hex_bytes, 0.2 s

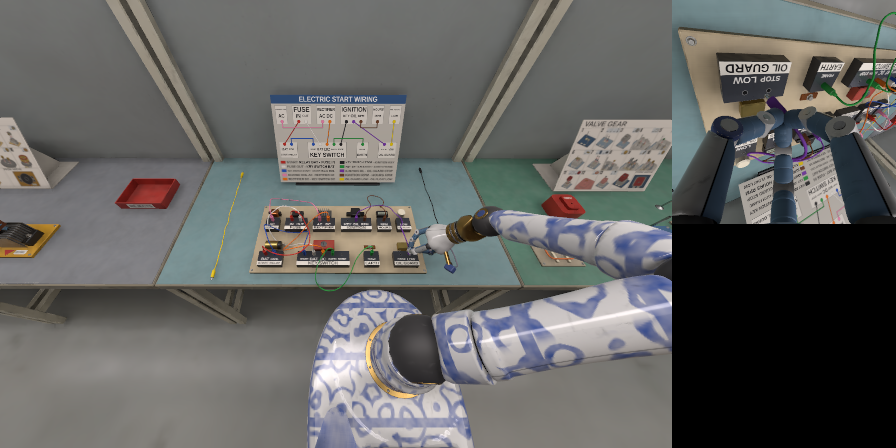R 254 658 362, -48 86 18, -80 -51 30, 0, tips 0 -9 146, 7 4 144, -7 3 144. Base. Head 0 55. Camera 770, 0 82 57, 100 0 0

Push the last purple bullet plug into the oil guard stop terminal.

7FA7FB80D800800800FFF800800800800800800800800800800800800800800
